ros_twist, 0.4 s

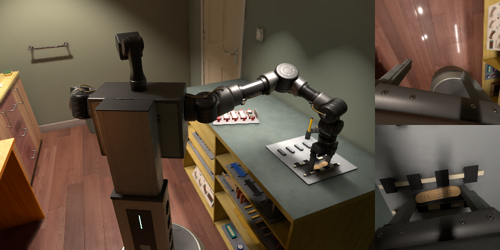R 120 -779 875, 0 0 -100, 52 -85 0, 96. L 550 313 734, 0 0 -100, 0 -100 0, 110. Camera -863 -307 1650, 85 11 -51, 11 -99 -4

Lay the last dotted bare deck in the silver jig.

right_twist: {linear: {x: 0.026, y: 0.022, z: 0.074}, angular: {x: 0.00, y: 0.00, z: -0.26}}
right_gripper: {position: 0.093}
left_twist: {linear: {x: 0.000, y: 0.000, z: 0.000}, angular: {x: 0.00, y: 0.00, z: 0.00}}
left_gripper: {position: 0.110}
